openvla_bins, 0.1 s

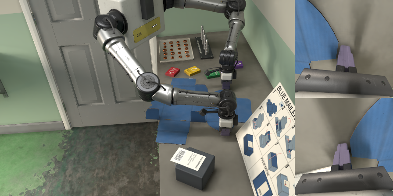R 341 151 1327, 11 80 59, 21 -60 77, 0. L 416 -61 1600, 11 80 59, 21 -60 77, 0. Base. Camera 1776, -11 -80 -59

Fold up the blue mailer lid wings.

129 128 129 128 128 128 0 128 129 127 128 128 128 0 128 128 128
